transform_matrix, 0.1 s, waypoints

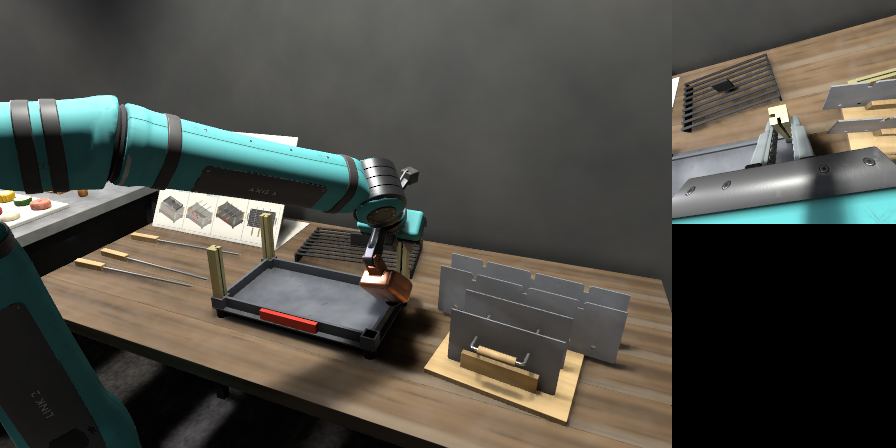R 603 -85 143, 67 20 -71, 28 -96 0, 19. Base. Camera -105 -545 546, 69 61 -39, 66 -75 -2
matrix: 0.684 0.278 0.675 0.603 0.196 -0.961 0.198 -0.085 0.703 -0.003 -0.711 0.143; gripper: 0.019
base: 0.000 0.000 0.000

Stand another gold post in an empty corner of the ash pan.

matrix: 0.683 0.278 0.675 0.603 0.196 -0.960 0.198 -0.085 0.703 -0.003 -0.711 0.141; gripper: 0.000
